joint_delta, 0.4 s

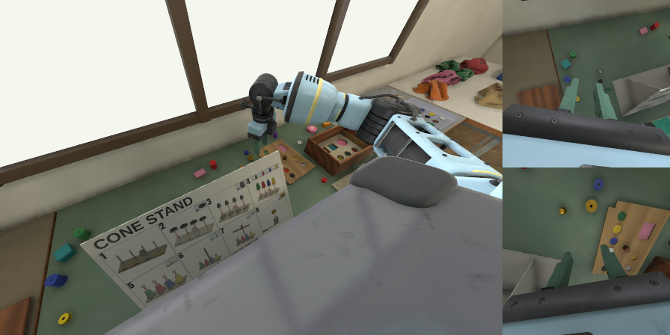R joints 94 48 -74 91 -101 94 12, 534 -302 934, 0 -1 -100, 49 -87 0, 48. L joints 136 86 -92 130 -84 78 20, 416 346 1124, 46 -21 -86, -43 -90 0, 26. Torso joints 452. Base. Head -30 50. Camera 153 -39 1362, 56 -32 -77, -50 -87 0

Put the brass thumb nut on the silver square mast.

R484399482301463442405500
